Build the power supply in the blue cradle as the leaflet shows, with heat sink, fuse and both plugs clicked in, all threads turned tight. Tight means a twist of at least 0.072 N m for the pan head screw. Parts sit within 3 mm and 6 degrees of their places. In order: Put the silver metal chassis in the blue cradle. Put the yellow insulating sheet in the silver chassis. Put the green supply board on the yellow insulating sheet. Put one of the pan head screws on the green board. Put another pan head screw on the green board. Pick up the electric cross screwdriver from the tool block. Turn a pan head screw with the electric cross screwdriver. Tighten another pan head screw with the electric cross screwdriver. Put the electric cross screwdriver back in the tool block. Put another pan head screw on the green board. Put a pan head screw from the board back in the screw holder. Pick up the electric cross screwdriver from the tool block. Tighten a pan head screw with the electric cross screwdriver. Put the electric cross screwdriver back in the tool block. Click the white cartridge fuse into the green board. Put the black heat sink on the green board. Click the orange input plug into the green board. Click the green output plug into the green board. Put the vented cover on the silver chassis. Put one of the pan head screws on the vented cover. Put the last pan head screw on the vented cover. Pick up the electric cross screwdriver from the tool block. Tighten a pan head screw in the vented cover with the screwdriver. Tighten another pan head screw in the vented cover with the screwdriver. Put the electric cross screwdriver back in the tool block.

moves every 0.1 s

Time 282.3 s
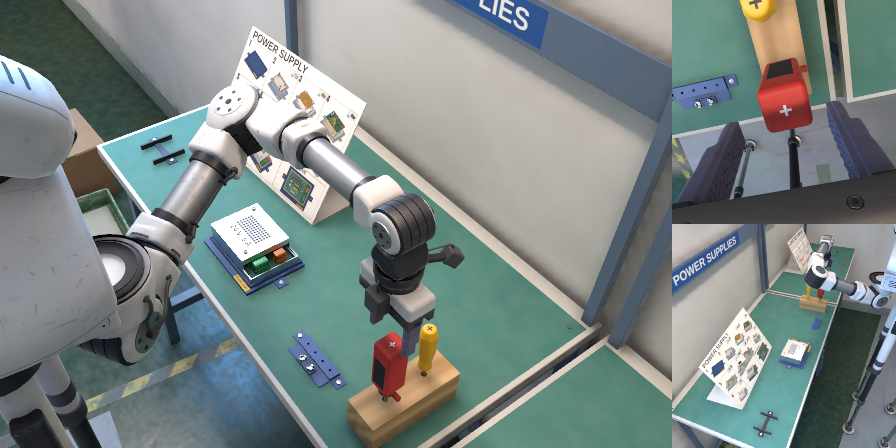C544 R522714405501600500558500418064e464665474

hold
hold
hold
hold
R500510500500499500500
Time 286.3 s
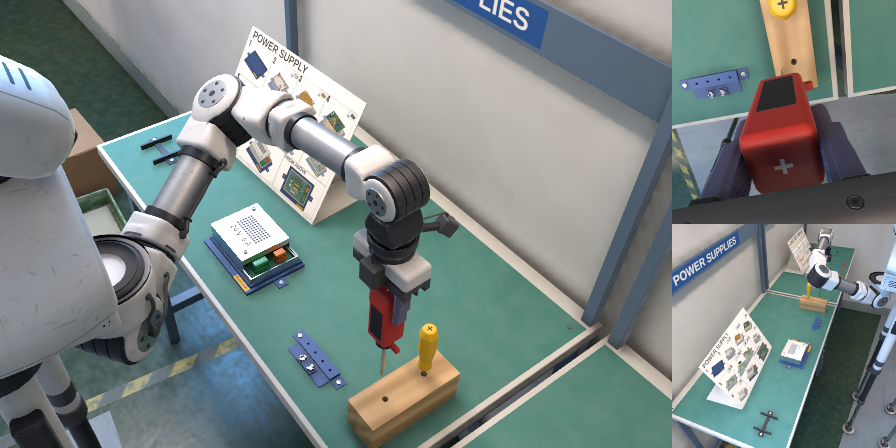C544 R519703412501600500561499421042e456661476

R473493549500493501500e453509521
R472497550500493501500e452514520
R473499550500493500500
R472500550500493500500
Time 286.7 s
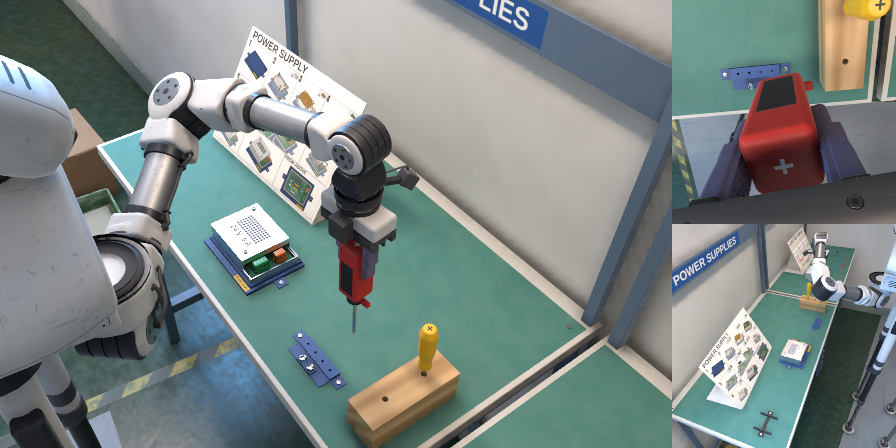C544 R508701432501600500569499428042e436666484

R472500550500493501500e447504506
R472501550500493501500e446498500
R473500550501492500500
R472500550500492500500e452500495
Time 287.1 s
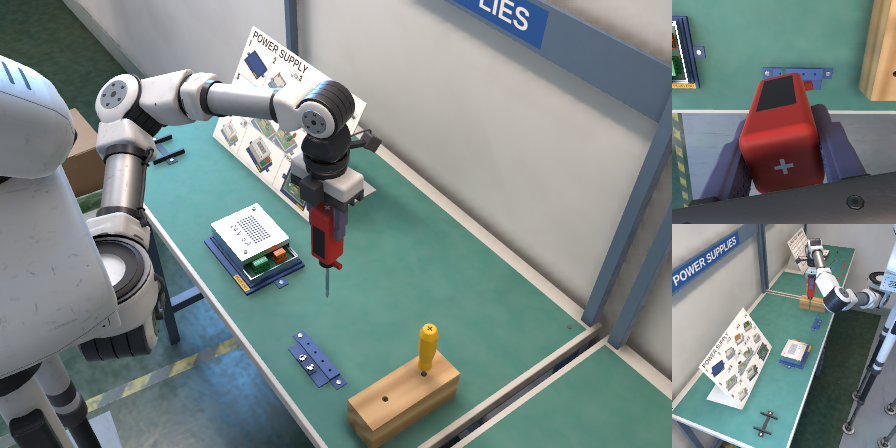C544 R496702453501600500576499435042e414668485

R472500550500492500500e454496491
R473500550500491500500e459499491
R473500550501491500500
R473500550500492501500e469500490
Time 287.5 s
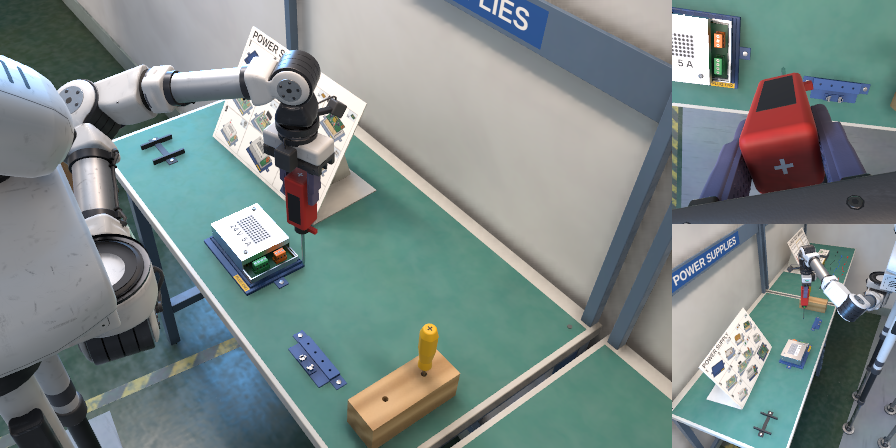C544 R485702474501600499584499445042e397668482

R473501550500492500500e471492486
R473500550500493500500
R473500550501493500500
R473500550501493500500
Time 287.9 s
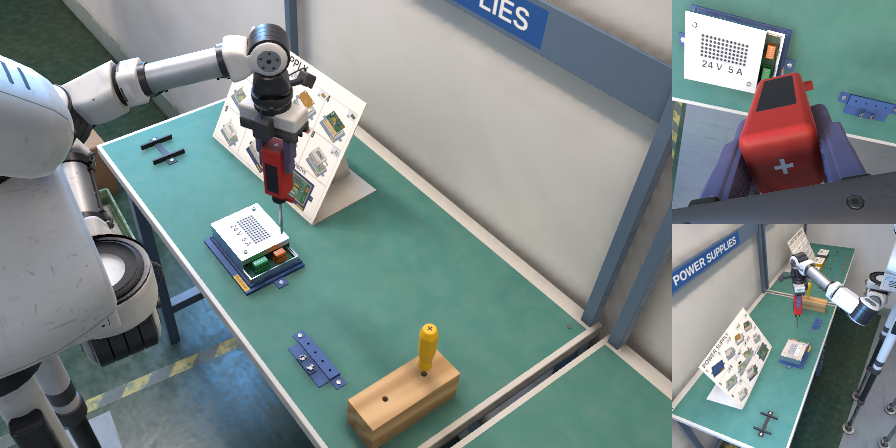C544 R473703494501600499589499454042e387668478

R473501550501493500500
R473501550500493500500
R474506550500494500500
R476512547501494500500e496503499
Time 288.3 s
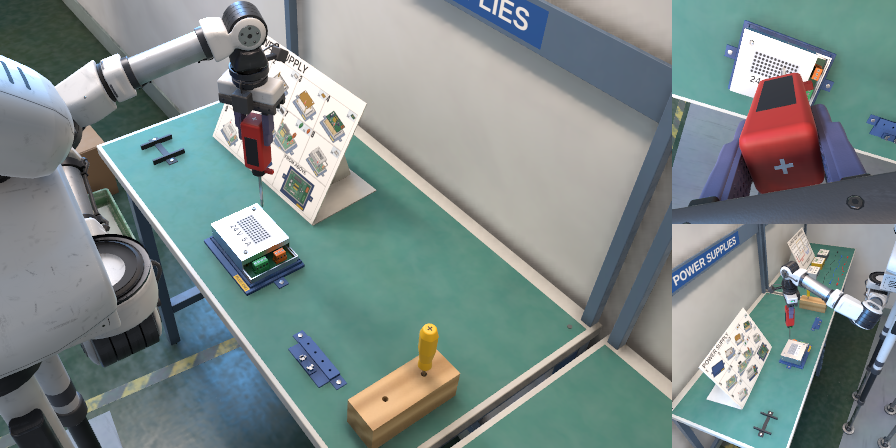C544 R462704515501600499593499463042e383670477

R482519535501496500500e496498497
R489521521501497500500e496500498
R496515509e498503500
Re500502501
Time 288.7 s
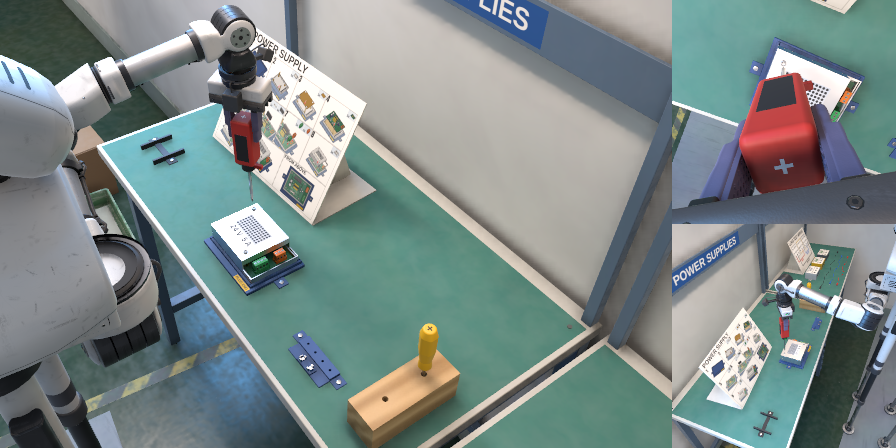C544 R456712526501600500595499467042e382671476

hold
hold
R500505500
R500510500500501500500
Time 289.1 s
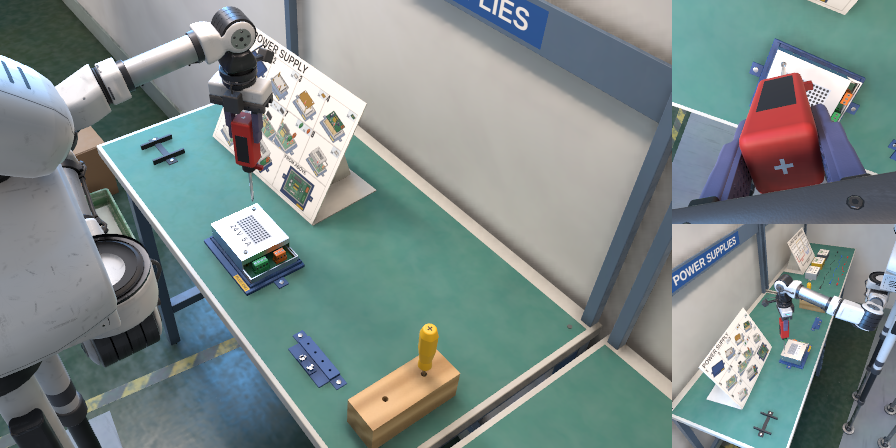C544 R457713526501600500594499467042e382671477

R500512500
R500510499
R500509499
R500508500
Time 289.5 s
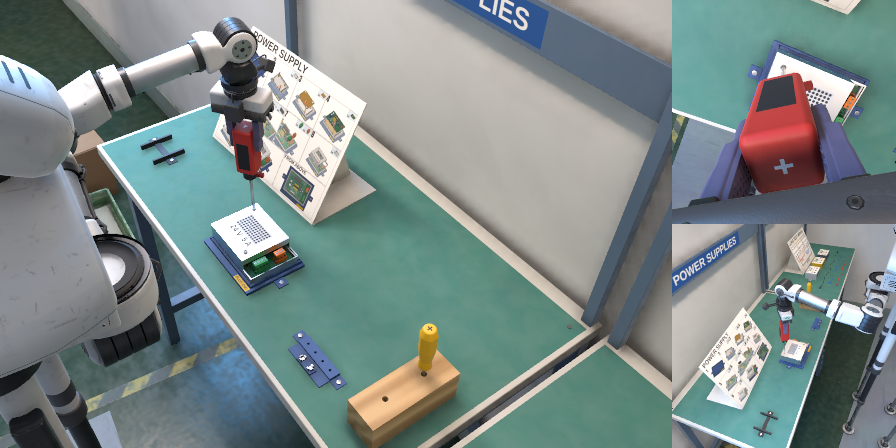C544 R457717526501600501594500466042e381674477

R500507500
R500509500
hold
hold
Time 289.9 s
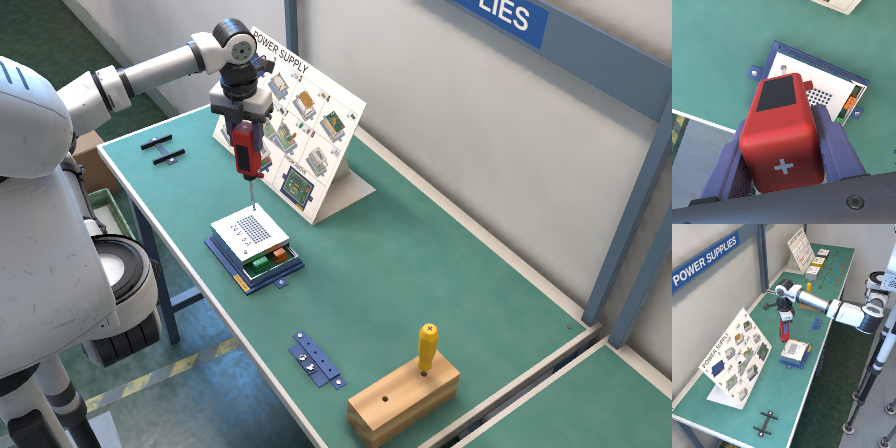C544 R456717525501600501594500467042e381674477

R500509501
hold
hold
hold
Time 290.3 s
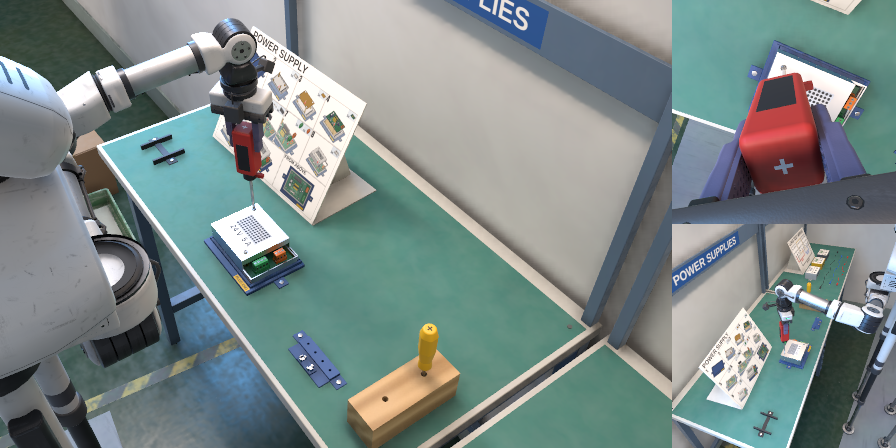C544 R456718526501600501594499467042e381674477

R500509500
hold
hold
R500509501
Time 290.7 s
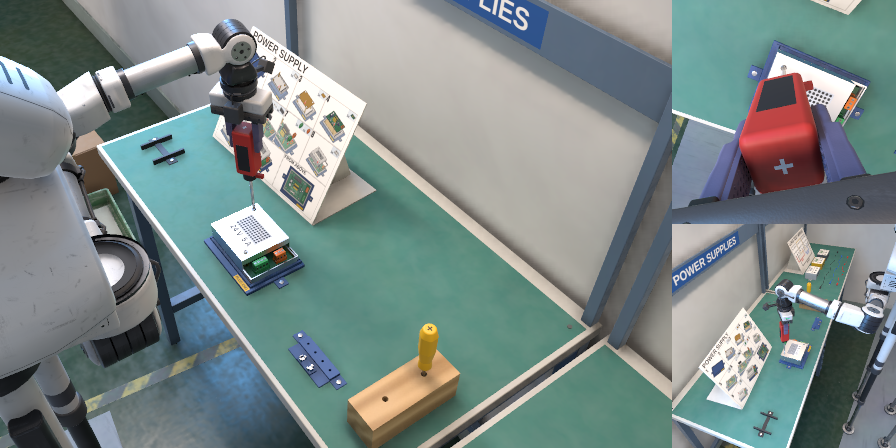C544 R456718525501600501594499467042e381674477

hold
hold
hold
hold
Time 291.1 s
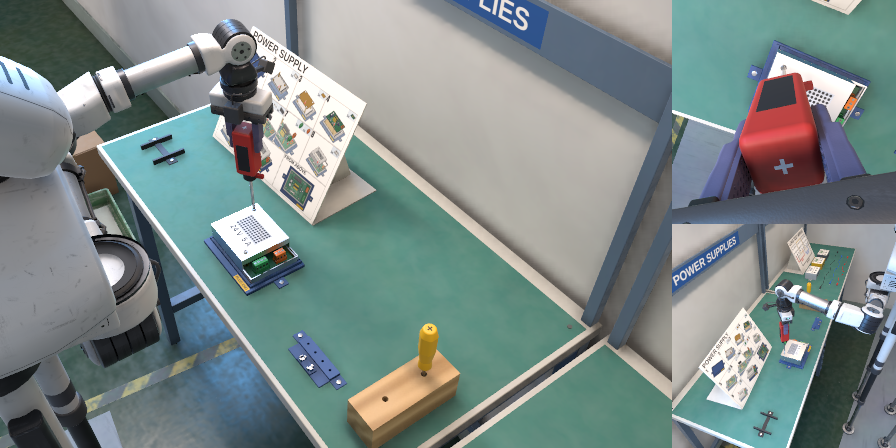C544 R456718526501600501594499467042e381674477

R500509500
hold
hold
hold
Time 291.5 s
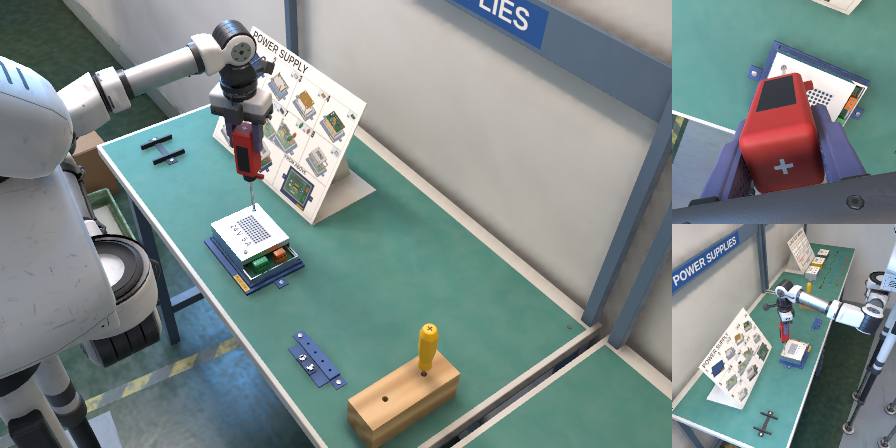C544 R456718525501600501594499467042e381674477

hold
hold
hold
R500509500
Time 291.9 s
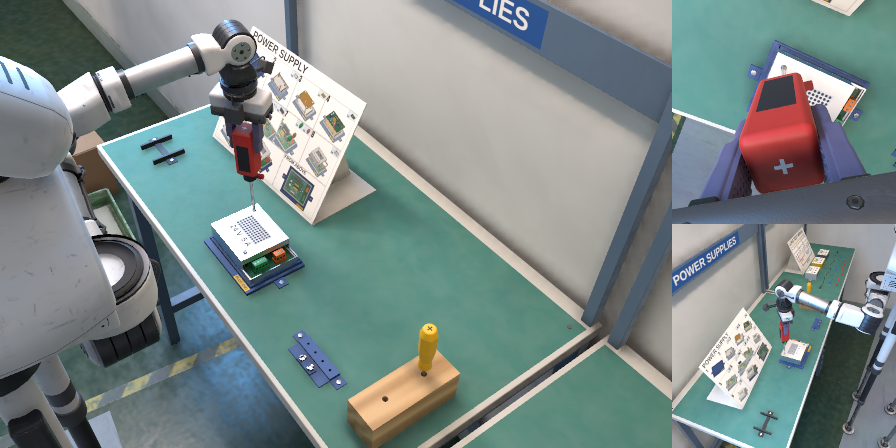C544 R456718526501600501595499468042e381674477

hold
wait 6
R501505501499500500500
R501501501499498500500
R501494500500497500500
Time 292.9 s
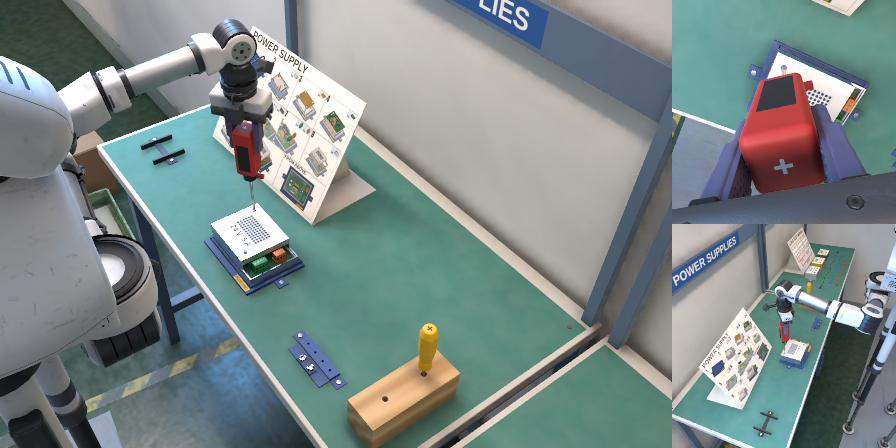C544 R456718526501600500595499469042e381674477

R500486499
R500472497500499500500
R499466492
R499472477500501500500
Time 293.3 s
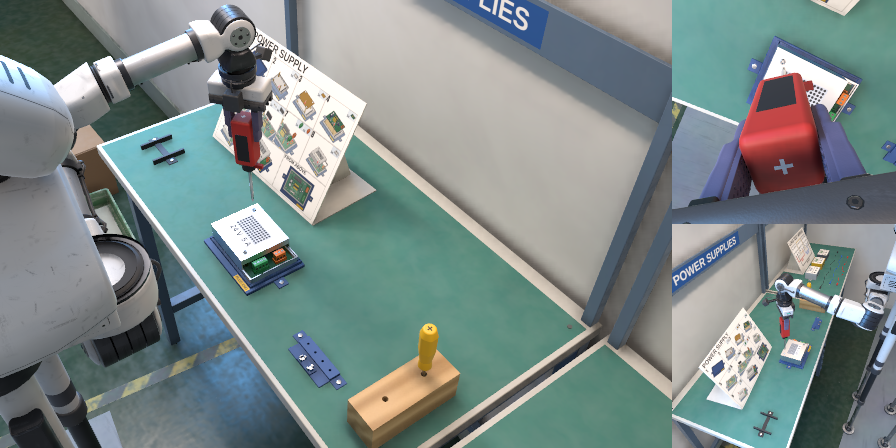C544 R457709524501600500596499471042e382669476

R497482462500502500500
R497490451500502500500
R497495448499503500500
R497502450499503500500
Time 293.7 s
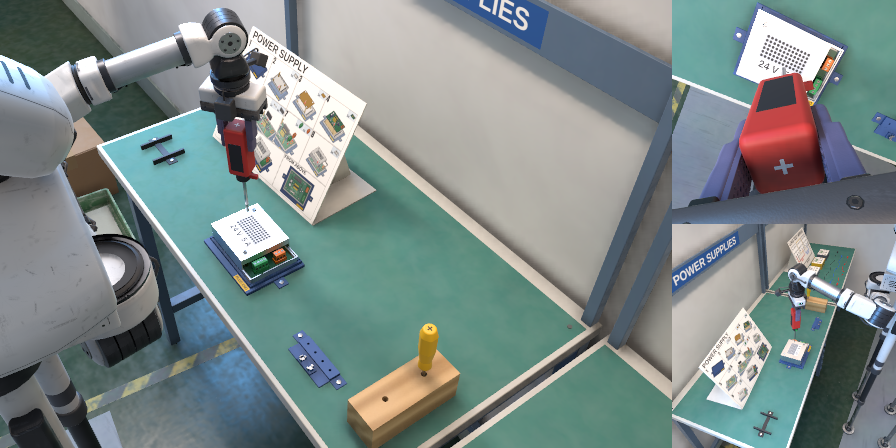C544 R456704506501600501595499468042e374666470

R498508455500503500500
R499517470
R500522485
R500516496499500500500
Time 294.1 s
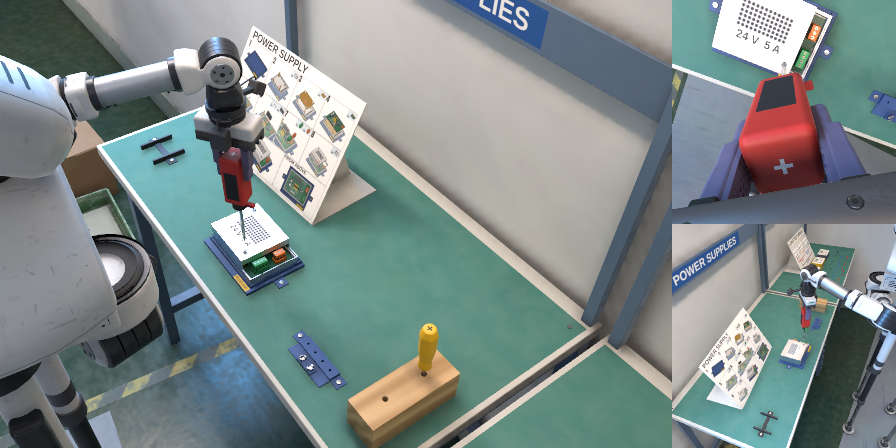C544 R455710493501600501594499466042e369668466

R500506499
hold
hold
R499505500
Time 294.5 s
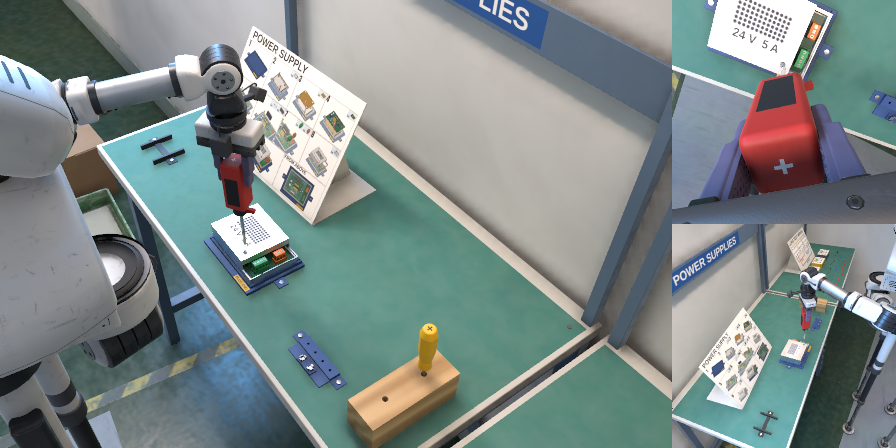C544 R455712493501600500594499466042e369668467

R499510500500501501500
R499512500
R500510500
R500509500
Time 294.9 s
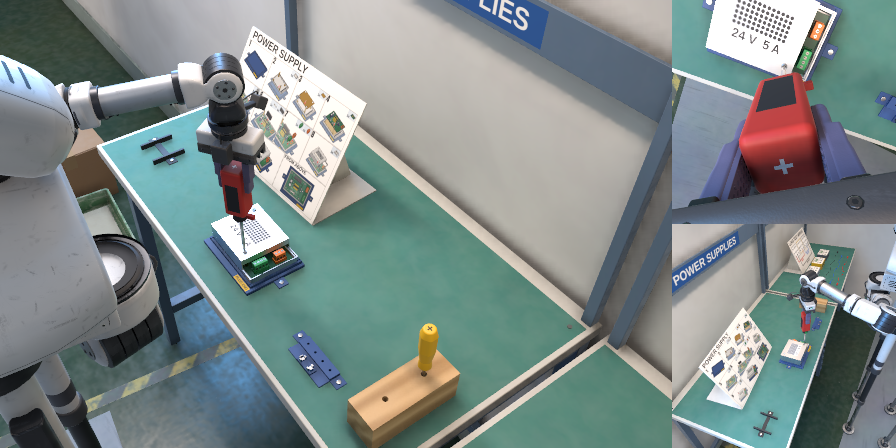C544 R455717493500600500594500465042e369670467

R499508500
R499507500
R499508500
R500509500
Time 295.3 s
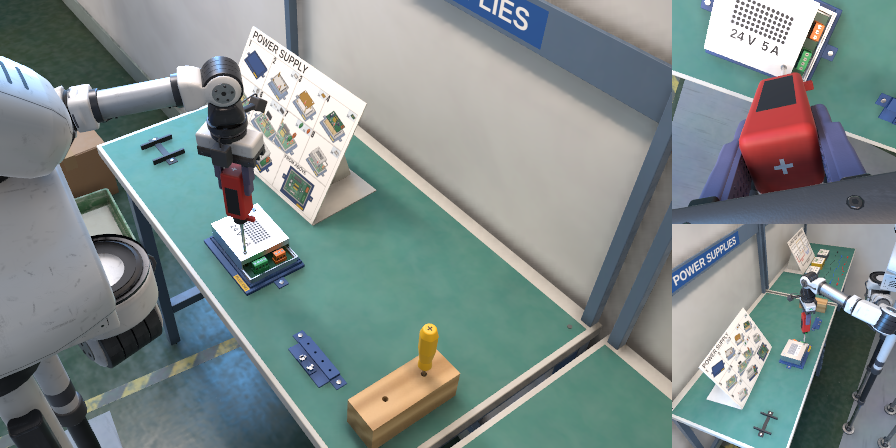C544 R455717493501600501594499465042e368671467

hold
hold
hold
hold
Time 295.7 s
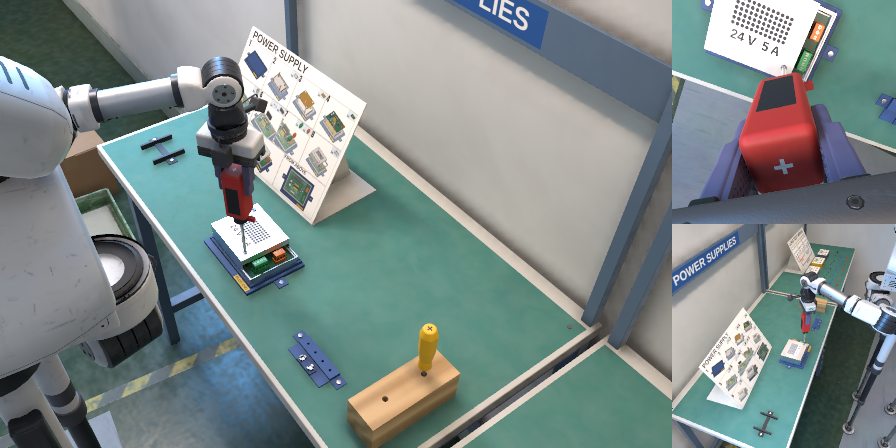C544 R455718493501600501594500465042e368671467

hold
R500509501
hold
hold
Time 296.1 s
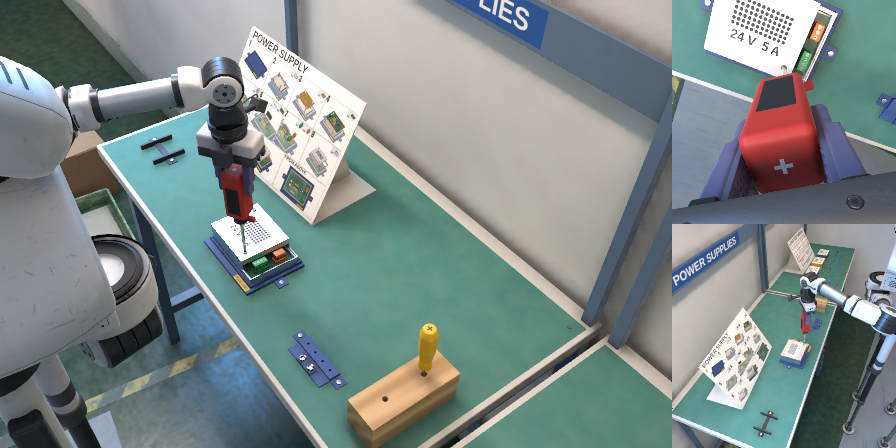C544 R455718493501600501594500465042e368671467

R499509500
hold
hold
hold
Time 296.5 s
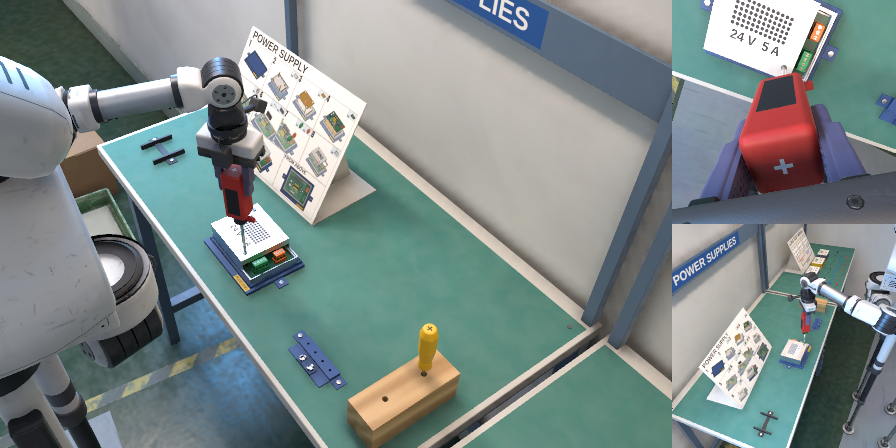C544 R455718493501600501594499465042e368671467

hold
hold
R500509500
hold
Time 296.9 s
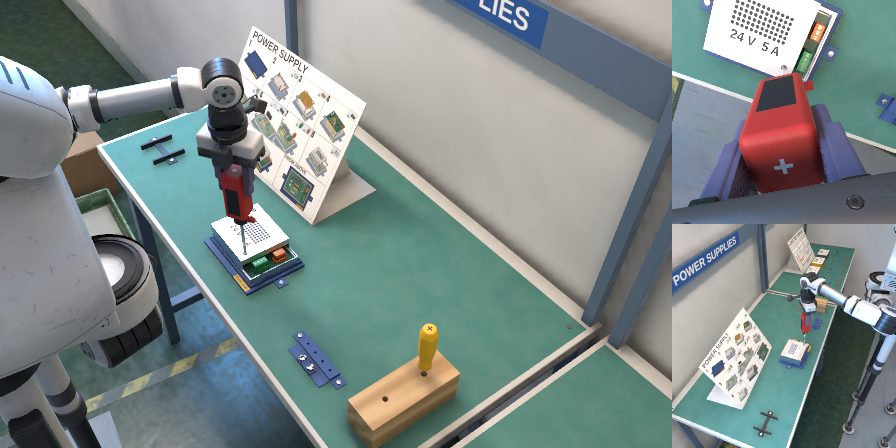C544 R455718493501600501594499465042e368671467

hold
hold
hold
hold
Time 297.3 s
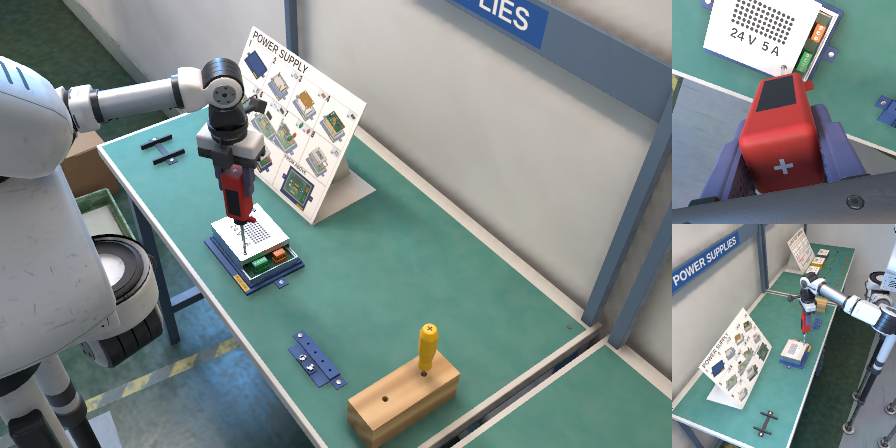C544 R455718493501600501594500467042e368671467

hold
hold
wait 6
R500505500499500500500
R500500500499497500500
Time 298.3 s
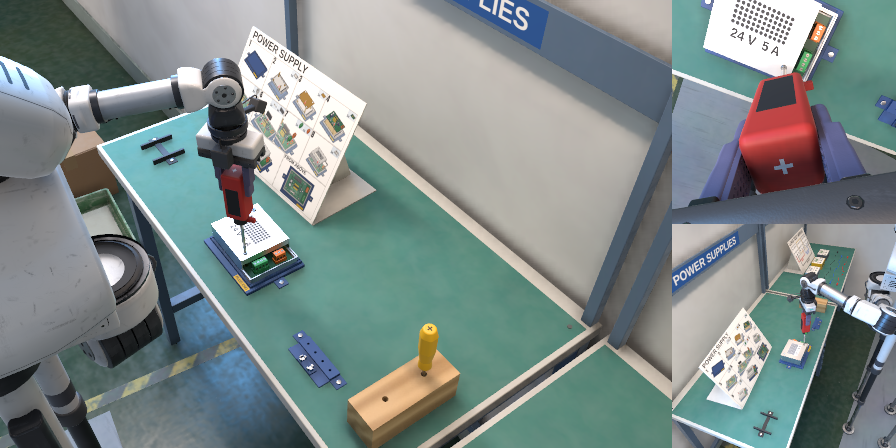C544 R455718493501600501594499467042e368671467

R500491500
R501481499
R504469494500502500500
R510466486500506500500
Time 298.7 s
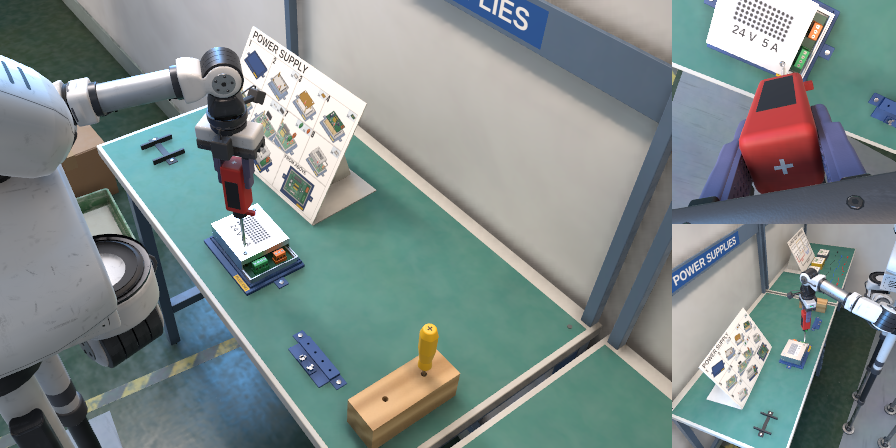C544 R455712492501600500595499468042e369668467

R520475473500510501500
R529488463500513501500
R533497456500512500500
R534499455500509499500
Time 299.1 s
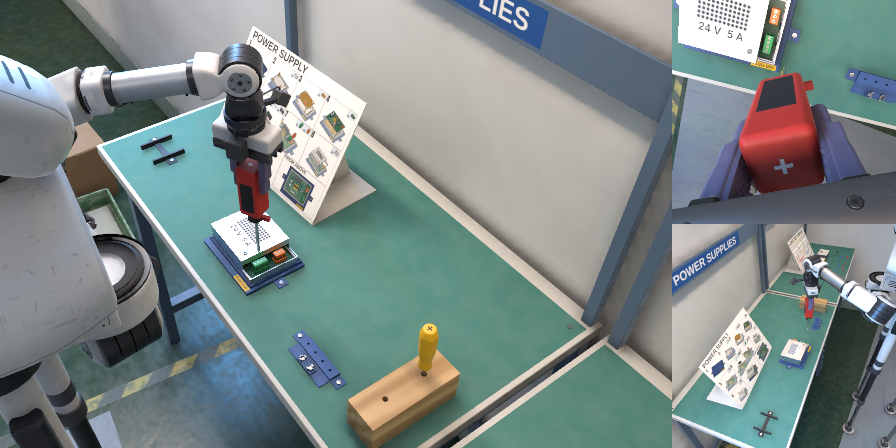C544 R466705479500600500588500453042e377662470

R534498454499507500500e533499519
R534498454499507500500e540505523
R535499454500506500500e543497518
R535499455500505500500e545489512
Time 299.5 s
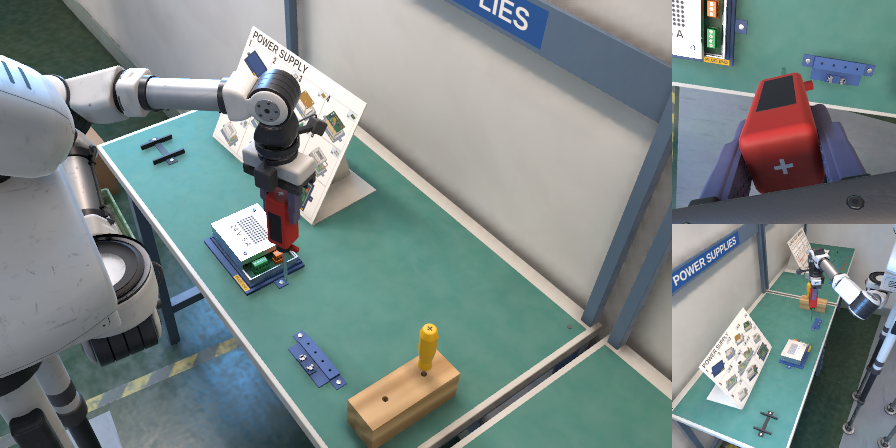C544 R480705460500600500584500445042e392661477

R534498454500505500500e551497514
R534498455500505500500e555501514
R535498455500506500500e561506513
R535498455499506500500e561500505
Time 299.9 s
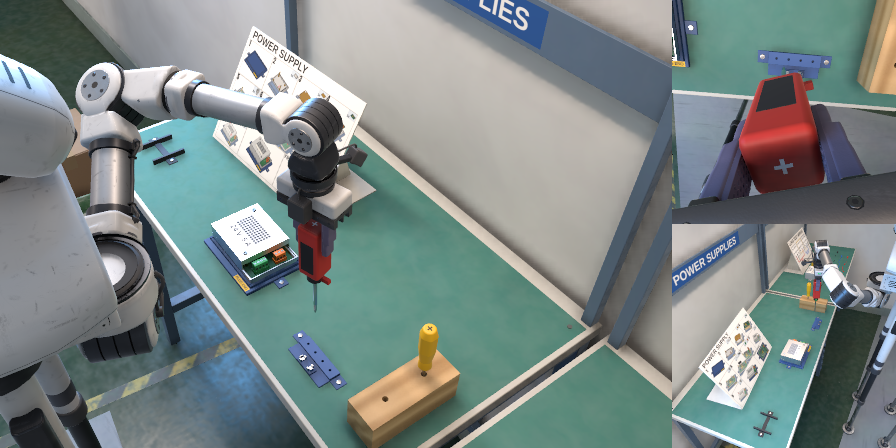C544 R494704441500600500579500439042e415660482

R534498454499506499500e562502500
R534498455500506499500e563503496
R534498454500507499500e562500490
R535499455500509500500
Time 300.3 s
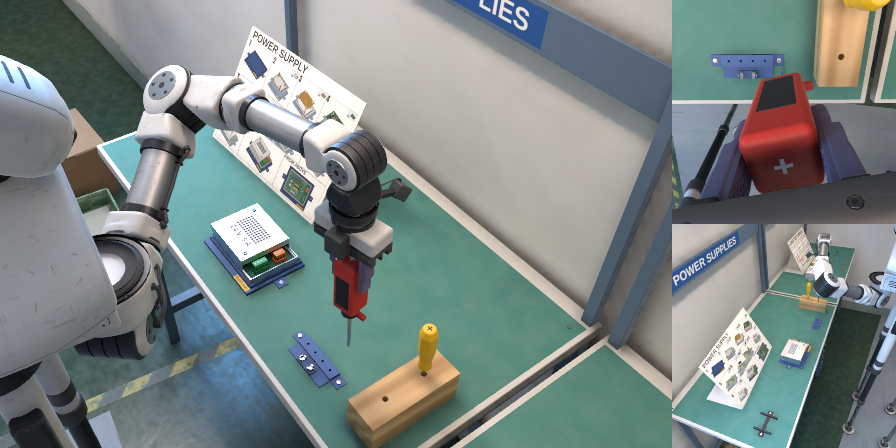C544 R509704422500600500573500432042e441660481

R534502457500512500500
R530507462500514499500e551507483
R521517474499512499500e539523493
R511524487499507499500e523525500
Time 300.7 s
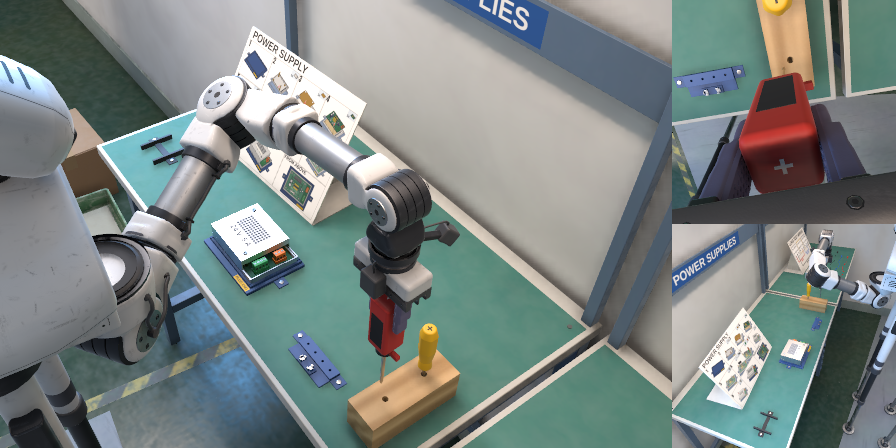C544 R521707407500600500560500420042e462663475

R503518496
hold
R500499500500500500500
hold
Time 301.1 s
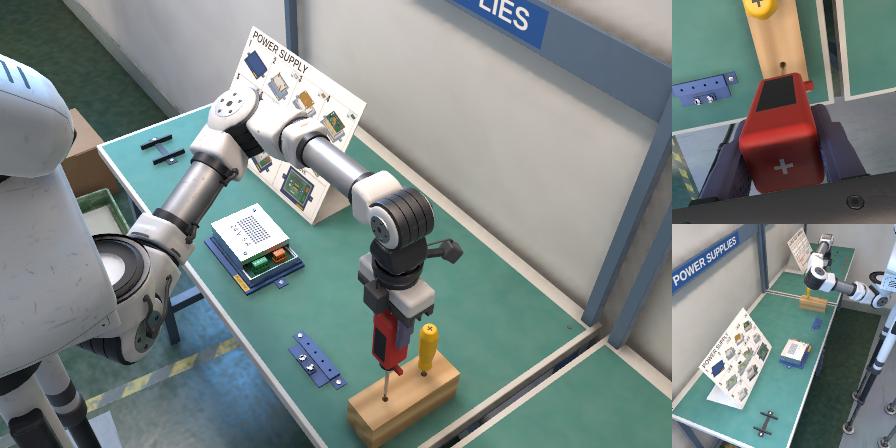C544 R522712406501600499558499419042e464666475

hold
R499501501
R499503501
R500505501
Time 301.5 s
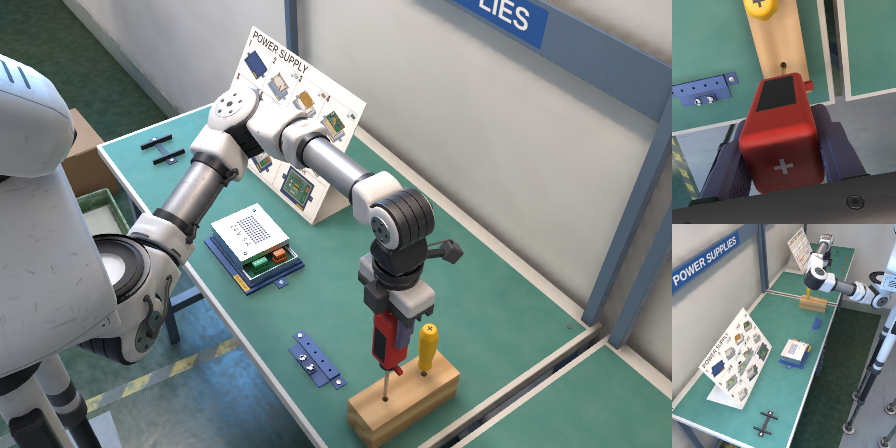C544 R522713406501600499558499419042e464667475

R500505500
R500505500
R500504500
R500504500
